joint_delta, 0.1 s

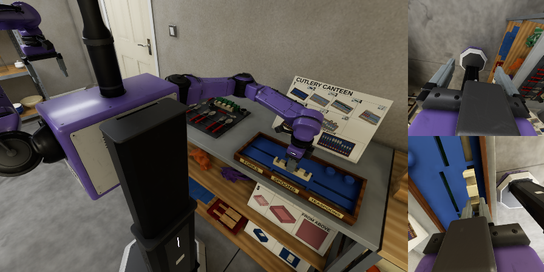R joints 103 110 -103 95 136 -113 12, -370 -419 949, -2 -9 -100, -1 100 -8, 17. L joints 146 2 41 71 8 -101 69, 527 38 1180, 0 0 -100, 0 -100 0, 94. Torso joints 757. Base. Camera -464 209 1486, 52 -60 -60, -74 -67 3

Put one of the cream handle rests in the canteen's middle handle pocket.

R500503500495500500502483 L504501501504501501501500 B501500500
